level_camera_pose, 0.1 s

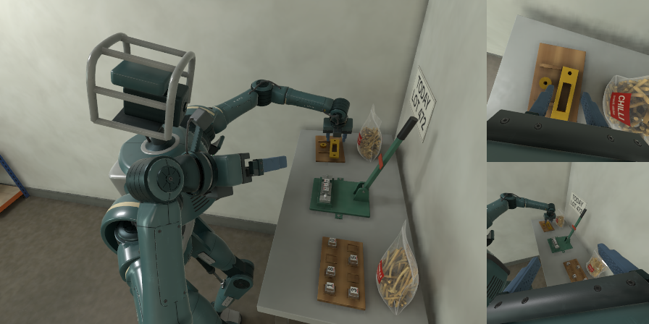R -12 338 444, 63 42 65, 77 -36 -52, 110. L 329 723 1081, 11 90 41, 97 -1 -24, 53. Base. Camera 1671, -6 60 80, 100 10 0
R497585361563542565577464448110 L582681520511590541597499476053 B500500500

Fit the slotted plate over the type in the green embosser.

L582682519511591541597499475044
